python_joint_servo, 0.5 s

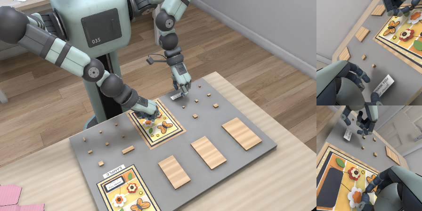R joints 127 17 38 108 10 -5 -57, 485 -12 847, 0 0 -100, 50 86 -1, 1, tips 15 28 90, 16 46 92, 6 37 57, -8 35 51. L joints 134 28 40 137 50 26 6, 430 158 841, -1 0 -100, -100 0 1, 14, tips 14 -21 90, 14 -58 92, 6 -36 62, -8 -34 55. Torso joints 629. Base. Camera 1006 -243 1516, -61 32 -73, 51 86 -5
right.servo_j([2.220, 0.292, 0.672, 1.884, 0.180, -0.084, -0.998])
right.gripper.move(0.001)
right.move_thumb(0.015, 0.028, 0.090)
right.move_index(0.016, 0.046, 0.092)
right.move_middle(0.006, 0.037, 0.057)
right.move_ring(-0.008, 0.035, 0.051)
left.servo_j([2.347, 0.481, 0.706, 2.388, 0.870, 0.457, 0.111])
left.gripper.move(0.014)
left.move_thumb(0.014, -0.021, 0.090)
left.move_index(0.014, -0.058, 0.092)
left.move_middle(0.006, -0.036, 0.062)
left.move_ring(-0.008, -0.034, 0.055)
torso.move(0.629)
base.move(0.000, 0.000, 0.000)

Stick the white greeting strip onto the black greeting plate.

right.servo_j([2.189, 0.285, 0.661, 1.877, 0.166, -0.060, -1.013])
right.gripper.move(0.000)
right.move_thumb(0.015, 0.031, 0.089)
right.move_index(0.016, 0.045, 0.091)
right.move_ring(-0.008, 0.035, 0.052)
left.servo_j([2.310, 0.465, 0.695, 2.381, 0.861, 0.495, 0.116])
